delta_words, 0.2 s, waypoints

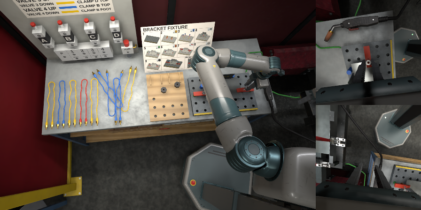R 819 1039 343, 0 100 0, -99 0 -11, 46. L 549 1109 457, 0 100 0, 10 0 -99, 21. Base. Camera 1199, 1 96 29, 100 -2 0

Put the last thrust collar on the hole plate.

R right 0 tipaway 0 L down 3 tipaway 0 close 20 B500500500
